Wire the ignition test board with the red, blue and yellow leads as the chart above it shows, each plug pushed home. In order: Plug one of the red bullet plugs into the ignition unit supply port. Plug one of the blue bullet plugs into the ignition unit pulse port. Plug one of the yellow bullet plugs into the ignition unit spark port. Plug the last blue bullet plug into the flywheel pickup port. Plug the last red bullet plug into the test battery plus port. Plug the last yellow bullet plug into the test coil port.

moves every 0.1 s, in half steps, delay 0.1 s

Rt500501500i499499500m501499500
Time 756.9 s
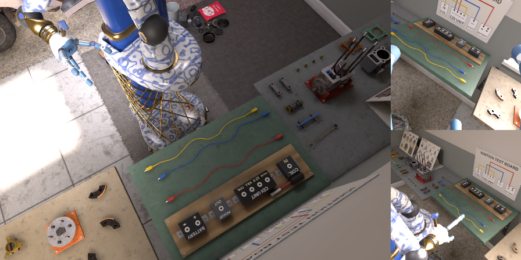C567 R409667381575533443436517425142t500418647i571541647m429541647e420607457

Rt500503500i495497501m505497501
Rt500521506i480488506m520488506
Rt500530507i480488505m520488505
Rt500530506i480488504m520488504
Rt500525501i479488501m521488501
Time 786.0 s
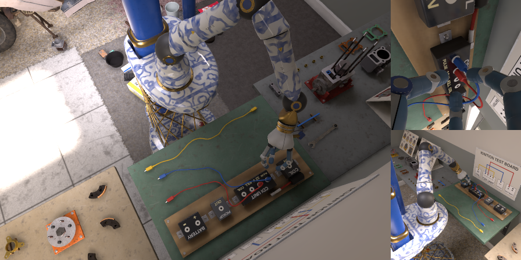C567 R565720314485578439490437423029t500480646i521512646m480512646e535623405

R414484509519462541500i499500500
R409492504521462542500t500499500
R407496502519462541500
R408498500519462541500
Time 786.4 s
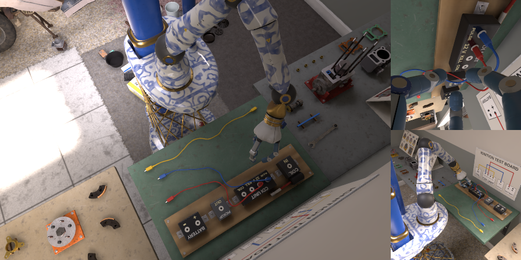C567 R549716317478580444525449418029t500478646i520511647m481512647e524613403

R410500500521462542500
R408502500521462542500
R408502500522460540500
R407504502522460540500
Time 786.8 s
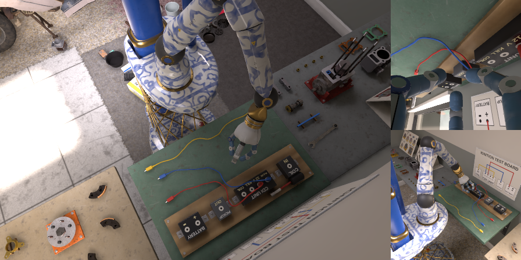C567 R529716317470580448560474424029t500478646i520512647m481512647e516608399

R407506502524462538500
R407508502524462538500
R407510502525462536500
R407512504527462537500
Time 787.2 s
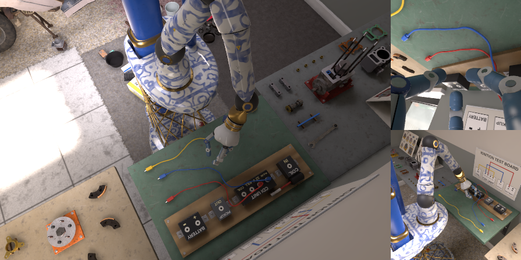C567 R509717317462579452582505444029t500478646i520512647m481512647e510605395

R405514505529464537500
R405516505529464535500
R405516503531464534500
R407518504531464534500
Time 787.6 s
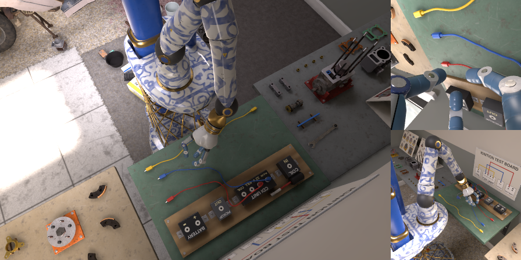C567 R489720318454577456589537472029t500478646i520512647m481512647e506605391

R409522504531464534500
R413524505529466533500
R420526503528468531500e533528464
R431530499525472526500
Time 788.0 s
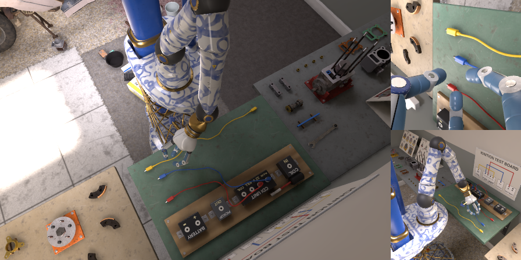C567 R470724319446575461579560506029t500478646i520512647m481512647e507607384

R446536494522476521500
R457540492519482517500
R469540491513486513500
R479536491510490510500
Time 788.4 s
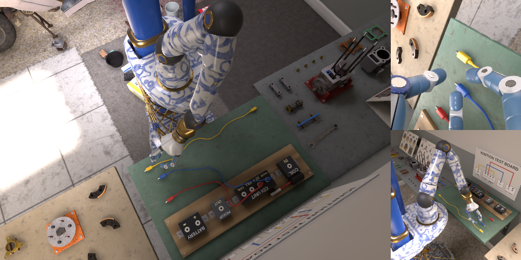C567 R457732318441572463566569530029t500478646i520512647m481512647e516616375

R491522494507494506500
hold
hold
hold
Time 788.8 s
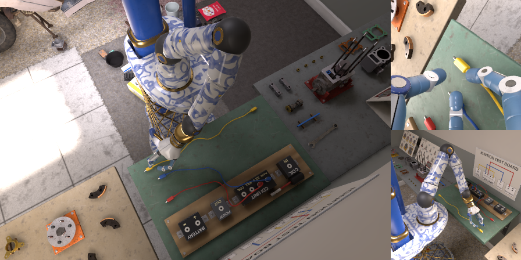C567 R454737317439571464560571537029t500478646i520512647m481512647e520622370

hold
R484508497
R469518493
R467526493
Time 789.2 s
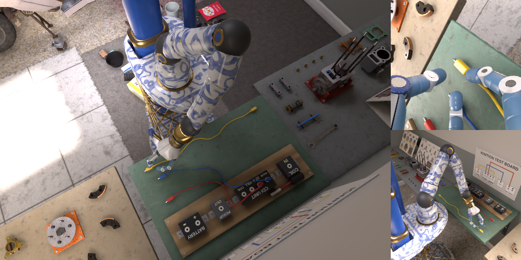C567 R452738316439571464560571537029t500478646i520512647m481512647e520623369

R475528494
R484524497
R492518498
R498510500
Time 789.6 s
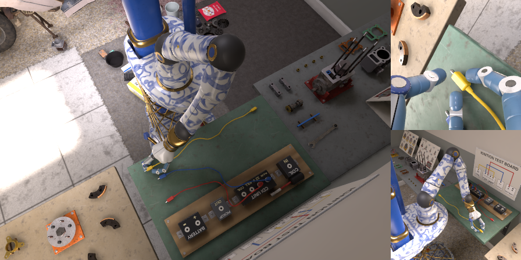C567 R448743315439571464560571537029t500478646i520512647m481512647e517627361

hold
Rm499501500
hold
Rt500502500i498500500m502500500
R500502500t500504500i496499500m504499500
R500504500t500504500
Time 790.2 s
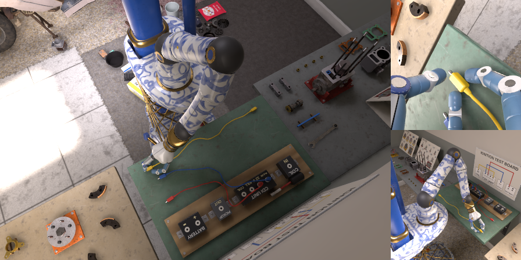C567 R448744315439571464561571537027t500478646i519510646m481510646e516627360

R500506500t500504500i496499500m504499500
Rt500504501i497499501m504499501
Rt500504500i497500501
Rt500505500i497500501m504500501
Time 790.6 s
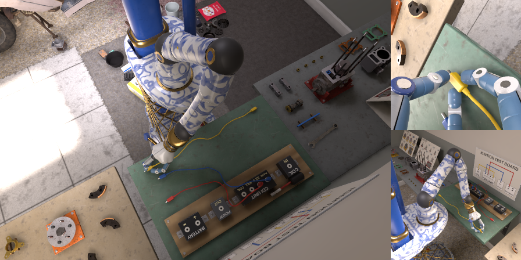C567 R448745315439571464561571537016t500483647i515507646m486507646e516628359

Rt500506499i500502500m500502500
Rt500505500
R498502498t500505500
Rt500500499i499501500m502501500
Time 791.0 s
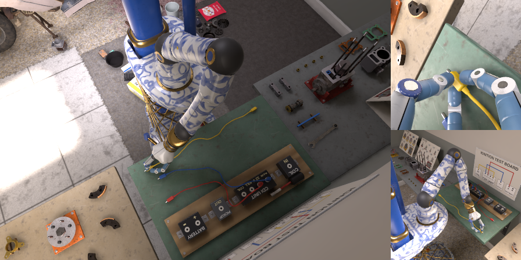C567 R448745315439571464561571537011t500489646i514506646m487506646e516628359

R500496500t500503498i493498498m507498498
R500488500t500504497i492497497m508497497
R500482500m508496496
R500478500t500504498i491496496m509496495
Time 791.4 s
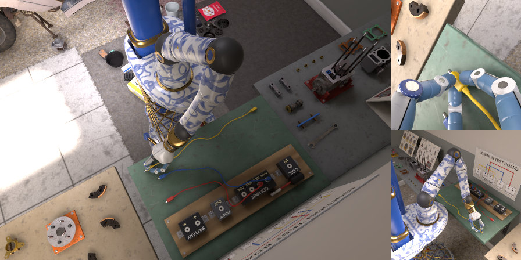C567 R448744315439571464561571537008t500492645i513506646m488506646e516627360

R500476500i490496495m510496495
R500474500t500504498i489496495m511496495
R500482500t500505498i488496494m512496494
Rt500506497i487495493m513495493
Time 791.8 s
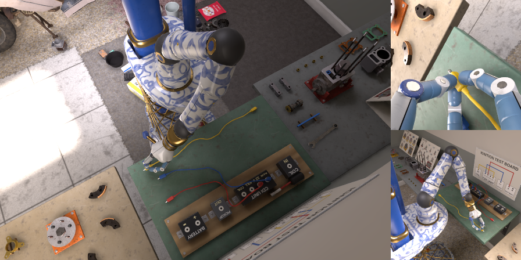C567 R448739315439571464561571537006t500493645i513505646m488505646e516624364

Rm514495493
Ri486495493
R500496500
R502478500500502498500e513492523
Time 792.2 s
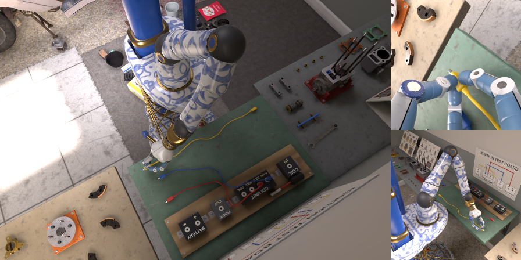C567 R448738315439571464561571537005t500494644i512505646m489505646e517623365

R506462499499502496500
R525460497501506486500e479456540
R538468494503508476500
R549472492503512468500m514496492
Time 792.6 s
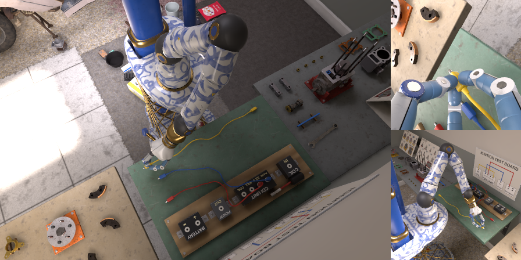C567 R450732315442573465564568535005t500494644i512505646m488505646e516618371

R561470493505516460500
R575468494507518452500
R582468492508518446500t500504498i486496493
R584472490508520444500
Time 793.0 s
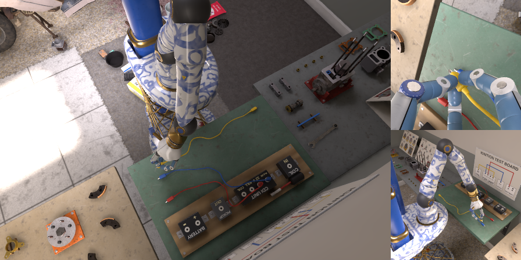C567 R463727314460588474584546529005t500494644i512505646m489505646e492604377

R587476485508520444500
R591478479508520444500
R594482472508520444500m515497493
R600486465508520444500
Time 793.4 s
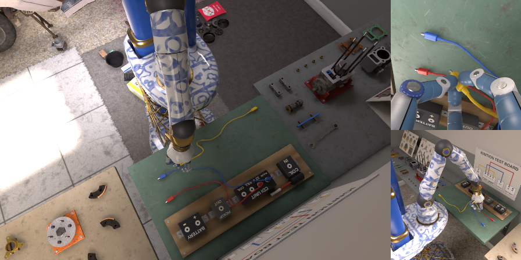C567 R482722312493598482598510517005t500494644i512505646m489505646e479601379

R606490456508520444500i485496493
R608492448506518444500i485497492m515496492
R607498444506518446500e475534439
R605502443507518450500
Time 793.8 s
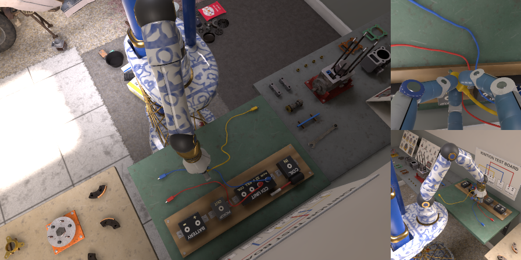C567 R505720304527595486596473503005t500494644i512506646m489505646e474605371

R600504447506516454500
R588508454505514460500t500503498
R574512463503512468500
R563518473503510476500
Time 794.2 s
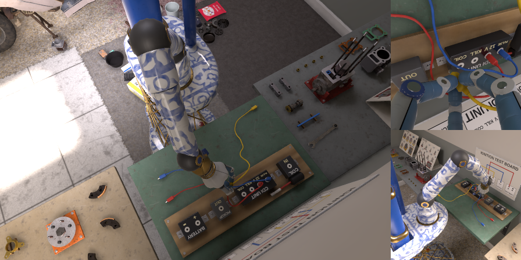C567 R526721293554583486583445491005t500494644i512506646m489505646e471613358

R549520484502506482500
R537520490501504488500t500503499
R519512496
Rt500506497i487494493m513494493
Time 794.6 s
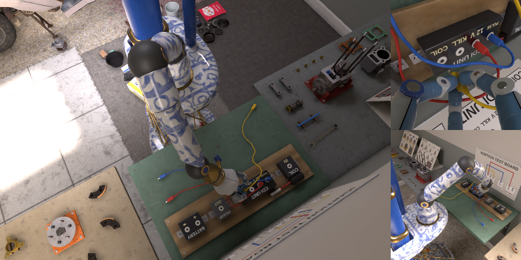C567 R537724289563576485575435486005t500494644i512506646m489505646e469620350

hold
R500500500
hold
R500502500
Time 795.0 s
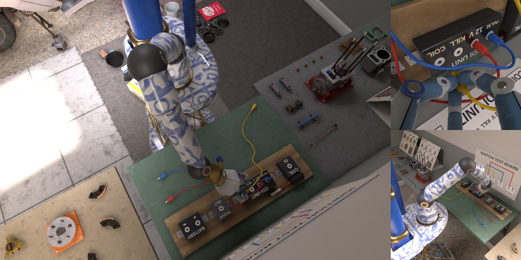C567 R538725289564576484574435486005t500494644i512505646m489505646e468621349

R498506500
R497512497502502502500
R497518497503504503500
R497522497
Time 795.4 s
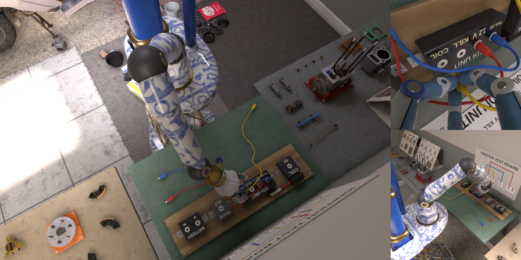C567 R537727288563576484575435485005t500494644i512505646m489505646e468622349

R496518499
R498512500
R500508500
R500508500
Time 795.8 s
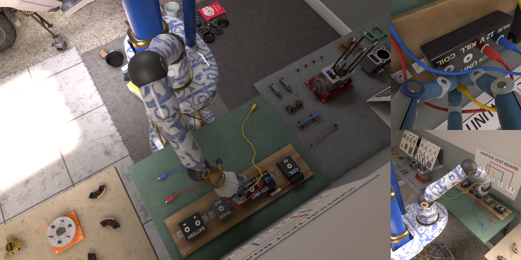C567 R537730288562577484575436484005t500494644i512505646m489505646e468624347

R500508500
R500510500
R502508500502500502500
R502506500
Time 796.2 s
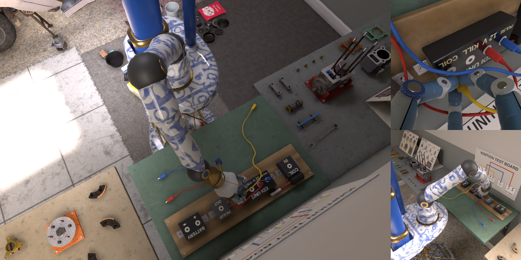C567 R537731288562576484575436484005t500495644i512506646m489505646e468625346

hold
hold
hold
hold
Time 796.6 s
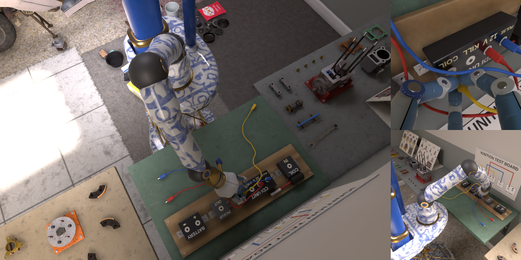C567 R537732288562577485575436483005t500495644i512506646m489505646e468625346

R502506500t500508496i483492491m517491490
R502510500t500516489i473486480m527485479
R502512500t500522483i466482470m534481469
R504514499t500522483i465481470m535481469
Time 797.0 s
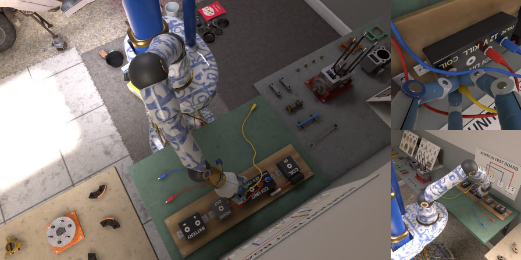C567 R537732288562577484575436483003t500497643i512506645m489505645e468625346

R506516499t500521484
R506518499500500500500i466482471m534482470
R506520499
R506520499t500520485
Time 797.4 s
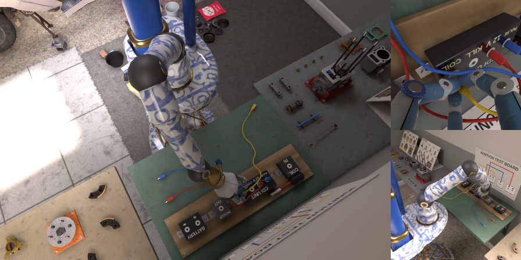C567 R537734288562577484575436483001t500498642i511505645m489505645e468626345

hold
hold
hold
R506504499t500515489i469483475m531483474
R504498499t500501497i483491488m517491488
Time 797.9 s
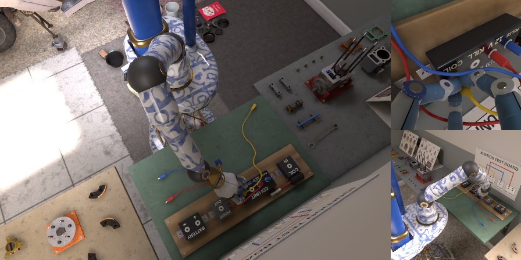C567 R537734288562577484575436484001t500499641i511506645m489505645e468627344

R504496501t500485504i501502499m499503499
R502496500t500480505i508507502m492508502
R495494503t500479505i509509502m491510502
R489486504t500489502i508508502m491509502
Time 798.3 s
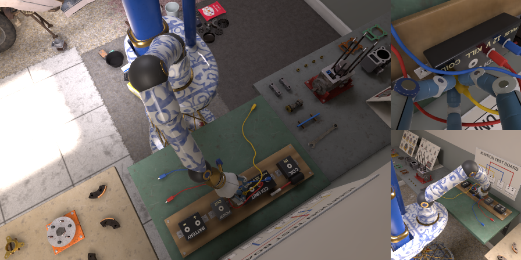C567 R537733288562577485575436483013t500487644i514506645m486506645e468626345

R478478505t500492502i503502501m496502501
R468464507t500495502m500499500
R448444513500498502500t500500501i499499500
R430432521496496509500t500502500i499499500
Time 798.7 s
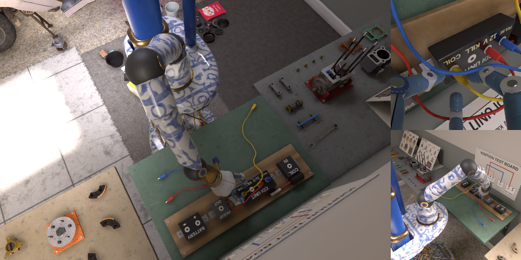C567 R533728289562577484575436483033t500475647i521512647m479512647e466622349

R420442529490490526500
R416462535484484544500
R422480536480482553500
R427488535479480557500
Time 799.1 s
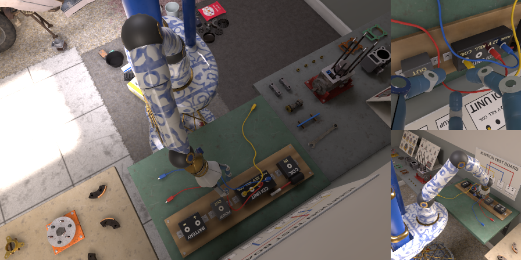C567 R517717295549585482586449493030t500477647i520512647m480511647e468609363

R431494534481480557500
R431498532483480558500
R433504532485480558500
R437508533487480559500
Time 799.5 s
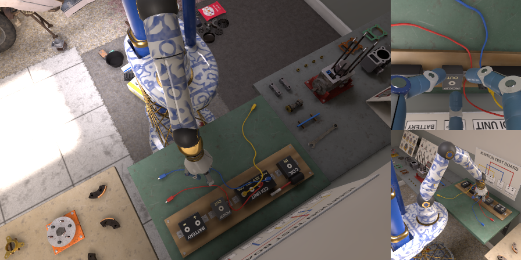C567 R501716301517595473598486511029t500477647i520511647m480511647e477602377

R439514534491480559500
R439520534495480560500
R442528530499482561500
R444532529499484559500
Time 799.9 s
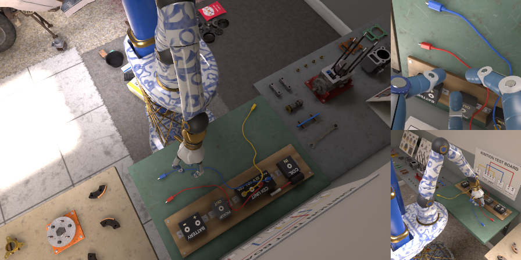C567 R486719308483593466593526525029t500477647i520511647m480511646e487601383

R450536524500484555500
R453538516501486549500
R458544505501490541500e603558472
R464550498503492533500
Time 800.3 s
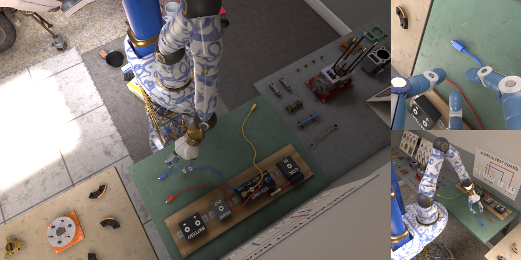C567 R475726313454580463573558535029t500477647i520511647m480511647e503607380

R473548494503494523500
R479540491503496515500
R489524493500498508500
hold
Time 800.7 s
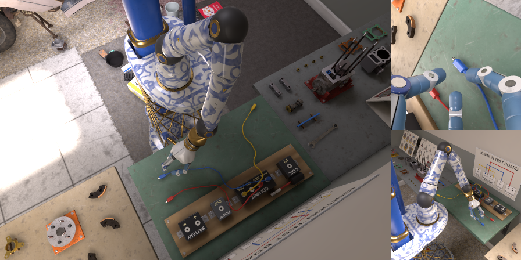C567 R468735311442572462560570539029t500477647i520511647m480511647e519619373

R500500500
hold
R496502499500502500500
R486510491500506500500
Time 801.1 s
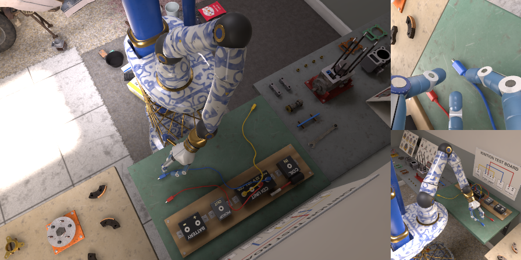C567 R468736311441571461559571539029t500477647i520511647m480511647e521621373

R475520482500510500500
R474528480500510500500
R478530487500508500500
R485524493
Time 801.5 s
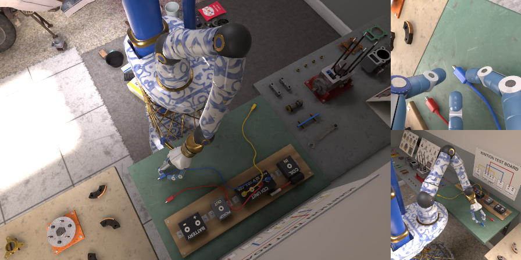C567 R464740308439571465561571535029t500477647i520511647m480511647e521625367

R493518496
R498510500
R500504500
hold
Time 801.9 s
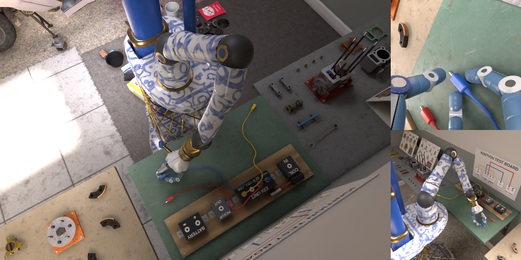C567 R462744307438571466562571534029t500477647i520511646m481511646e523630364

hold
R500504500t500505500i496498500m504498500
R500506500
R500506498t500505500i496499500m504499500
Rt500505500i496499501m504499501
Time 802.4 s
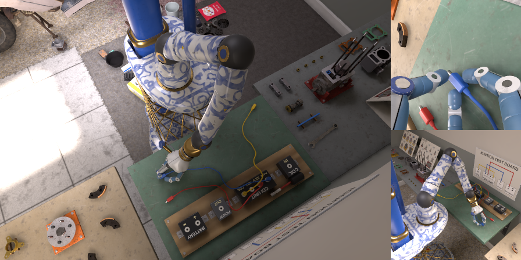C567 R462745307438571466562571534021t500481647i517508646m484508646e524630364

R500504500t500505500i496500501m504500501
Rt500505500i496500501m504499501
Rt500505500i495499500m505499500
Rt500505500i499502500m500502500
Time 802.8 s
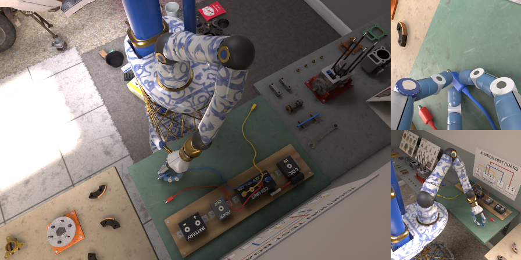C567 R462745307438571466562571534011t500487647i513505647m487505647e524631364

R498502500t500505500
Rt500502498i495500498m505500498
R500496500t500505496i489496495m511496495
R500488500t500509494i484493492m516493492
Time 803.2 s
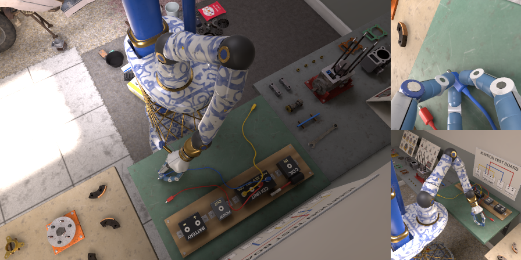C567 R462745307438571466562571534009t500490647i513505647m487506646e524631364

R498482500i484492491m516492491
R500478500t500506497m516493491
R500474500i484494492m517494492
R500472500
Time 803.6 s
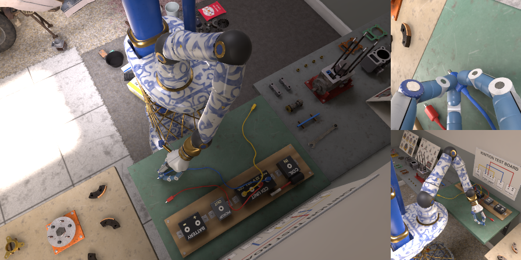C567 R462741307438571466562571535005t500493644i512504646m488504646e521627365

R498482500i483495491
Rm516495491
Rt500505498
hold
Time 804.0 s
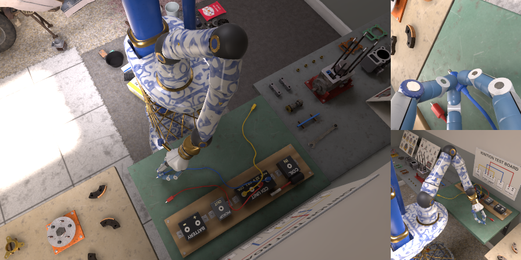C567 R462738307438571466562571534005t500493644i512504646m488504647e518623366

R502496500i483496491m516496491
R502480500
R504464499501502494500m517496491
R516456493502508480500t500504498
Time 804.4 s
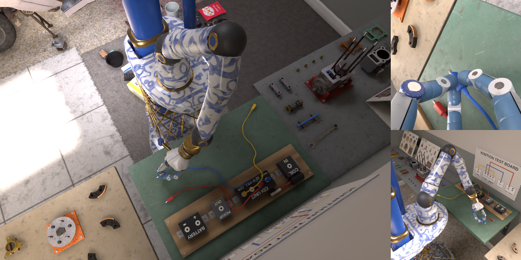C567 R462735307438571466562570534005t500494645i512504647m488504646e517622367

R527458488504512466500
R536462484506516456500
R541466482507518450500
R543468481505518448500
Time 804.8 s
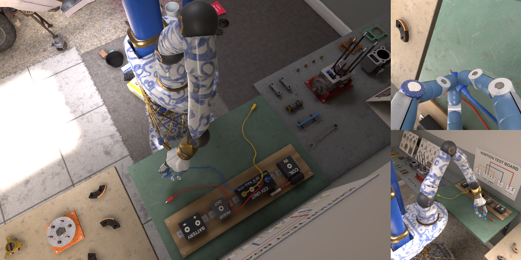C567 R469728305455585474580552529005t500494645i512504647m488505646e499610370

R544472479505518448500
R544476475506518446500t500503498i482496491m518496491
R545480471506520446500
R548482468508520446500
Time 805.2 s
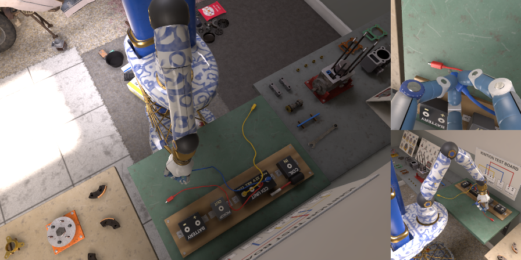C567 R479723301486597482597518519005t500494645i512504647m488505647e482605371

R551486462508518446500t500503499
R551490454506518444500
R553494446506518444500
R556498441506518446500i481497490m518496490
